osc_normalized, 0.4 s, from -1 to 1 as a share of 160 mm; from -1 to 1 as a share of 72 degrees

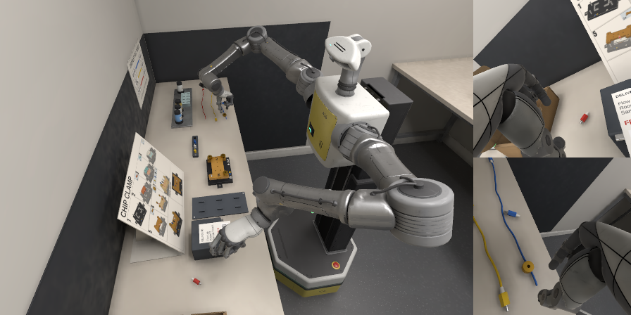R 474 -497 78, 6 1 -100, -75 -65 -5, 21, tips 14 25 134, 17 76 135, 7 47 80, -11 44 71. L 565 418 143, 32 11 -94, -89 -32 -34, 34, tips 14 -16 125, 16 -86 127, 7 -47 80, -11 -43 71. Base. Camera 571 818 891, -9 -73 -67, -99 14 -2

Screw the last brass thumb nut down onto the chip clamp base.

[-0.015, -0.208, -0.026, 0.003, 0.039, 0.075, 0.59, 0.000, 0.000, 0.000, 0.000, 0.000, 0.000, 0.000, 0.000, 0.000, 0.000, 0.000, 0.000, 0.000, 0.000, 0.000, 0.000, 0.000, 0.000, 0.34, 0.000, 0.000, 0.000, 0.000, 0.000, 0.000, 0.000, 0.000, 0.000, 0.000, 0.000, 0.000, 0.000, 0.000, 0.000]
